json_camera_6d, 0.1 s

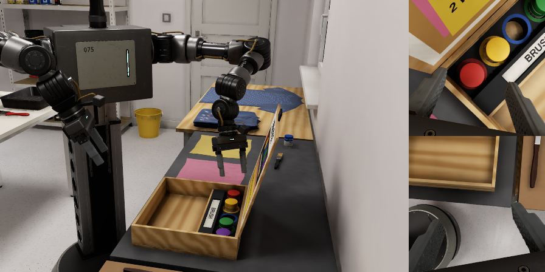R -284 49 1082, 45 82 36, 11 35 -93, 80. L 96 118 1326, 12 99 -2, -93 11 -36, 70. Base. Camera 693, 2 -94 -34
{"right": {"position": [-0.284, 0.049, 1.082], "rotation": [0.885, -0.460, -0.068, 0.109, 0.348, -0.931], "gripper": 0.080}, "left": {"position": [0.096, 0.118, 1.326], "rotation": [0.354, -0.060, -0.933, -0.927, 0.107, -0.359], "gripper": 0.070}, "base": [0.000, 0.000, 0.000]}

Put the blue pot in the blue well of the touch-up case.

{"right": {"position": [-0.284, 0.048, 1.083], "rotation": [0.886, -0.459, -0.068, 0.108, 0.347, -0.932], "gripper": 0.080}, "left": {"position": [0.103, 0.097, 1.382], "rotation": [0.324, -0.076, -0.943, -0.939, 0.093, -0.330], "gripper": 0.070}, "base": [0.000, 0.000, 0.000]}
